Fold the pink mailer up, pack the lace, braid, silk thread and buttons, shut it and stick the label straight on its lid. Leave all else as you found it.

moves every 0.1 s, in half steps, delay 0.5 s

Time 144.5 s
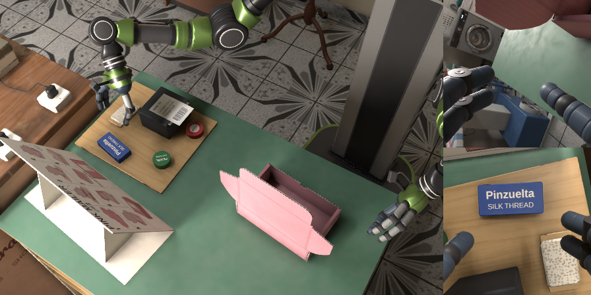C556 R414763458476593472424500565077t500452646i512546647m488546646e497725504 L583759363425537446503584554040t500529645i512472647m488472647e653752460

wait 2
B499500499
B492495491
R504498502 B481489480
B474485472
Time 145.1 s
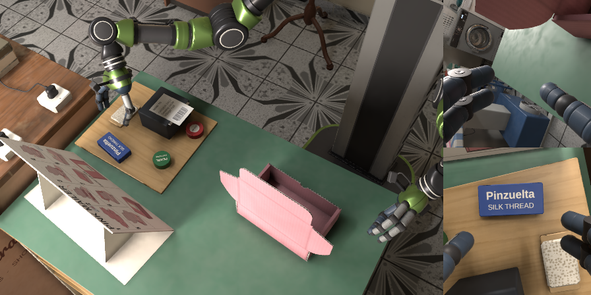C556 R414763458476593472424500565077t500452646i512546647m488546646e497725504 L583759363425537446503584554040t500529645i512472647m488472647e653752460

L503492512 B478487476
B489492487
hold
hold
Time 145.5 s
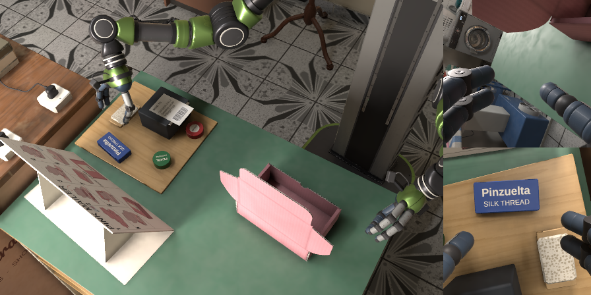C556 R414763463475593473425499566077t500452646i512546647m488546646e498725506 L581760364424537447504584554040t500529645i512472647m488472647e653752461

hold
hold
hold
hold
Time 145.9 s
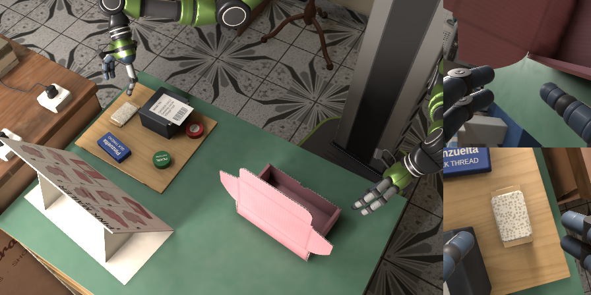C556 R414762487474593473429501570077t500452646i512546647m488546646e500725523 L576758379421537451506585553040t500529645i512472647m488472647e652752469

hold
hold
hold
hold
